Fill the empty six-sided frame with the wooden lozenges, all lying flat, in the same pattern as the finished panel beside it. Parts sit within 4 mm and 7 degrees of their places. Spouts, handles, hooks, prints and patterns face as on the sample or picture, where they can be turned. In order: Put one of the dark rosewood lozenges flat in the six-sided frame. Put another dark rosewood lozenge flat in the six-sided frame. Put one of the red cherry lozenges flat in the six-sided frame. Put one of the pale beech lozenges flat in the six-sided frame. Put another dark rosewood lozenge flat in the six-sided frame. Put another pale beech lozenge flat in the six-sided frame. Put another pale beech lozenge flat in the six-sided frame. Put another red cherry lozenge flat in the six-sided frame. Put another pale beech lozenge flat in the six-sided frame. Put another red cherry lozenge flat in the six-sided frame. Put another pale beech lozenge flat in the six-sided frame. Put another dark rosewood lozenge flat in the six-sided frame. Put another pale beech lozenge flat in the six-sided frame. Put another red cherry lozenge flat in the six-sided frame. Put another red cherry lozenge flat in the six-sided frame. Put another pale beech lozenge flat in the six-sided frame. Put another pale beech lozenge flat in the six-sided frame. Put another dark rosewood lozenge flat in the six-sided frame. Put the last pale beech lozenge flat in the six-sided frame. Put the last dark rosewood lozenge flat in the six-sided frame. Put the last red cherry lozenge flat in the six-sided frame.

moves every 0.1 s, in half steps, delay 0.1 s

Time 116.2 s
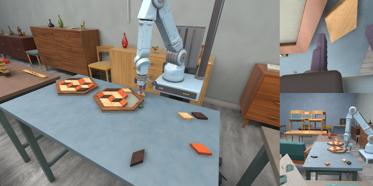C529 R504611445500600500538500592052e517480454

hold
R500516500
R500530500501500498460
R498522499501500498460
R498506499500500500460
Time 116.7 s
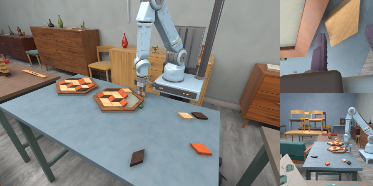C529 R504615445500600501538499592052e514482452

R500500500499500502460
R500500500500500500490
R500500500500500500490
R500496500500500500490
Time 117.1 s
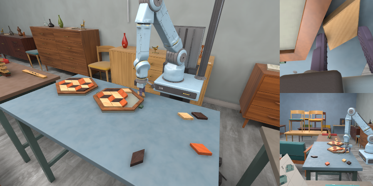C529 R504615445500600500538499592042e513483452

R500476500
R498458499500498500500
R490456497500488500500
R474464493500480500500
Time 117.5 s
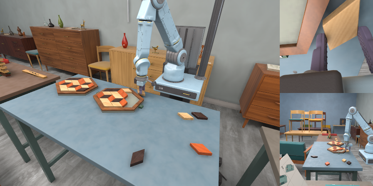C529 R504611445500600500537500593041e518479454

R458478489500472500500
R450492484500470500500
R451502482500468500500
R459506487500468500500
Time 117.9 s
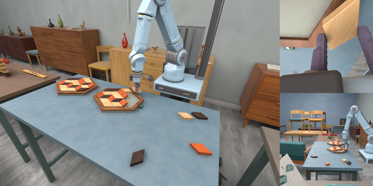C529 R495605443500600500519500598041e519477458

R473508492500474500500
R482508495500480500500
R493506496
hold
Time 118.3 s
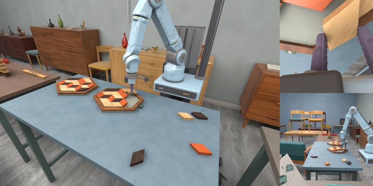C529 R489607441501600501498499600041e514480458

R500500500499500502500
hold
R500498500500500500500
hold
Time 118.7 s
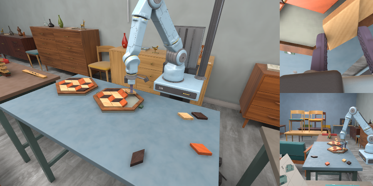C529 R488607441500600500497500600041e514480458

hold
R500510500
R500518500500498500500
R497516501
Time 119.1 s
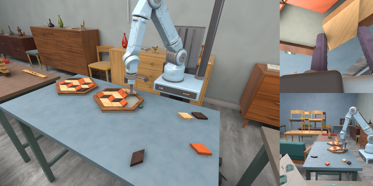C529 R488608440500600500497500600041e513480458

R494510503
R496508503
R500510500500500500510
R501508498500500500505
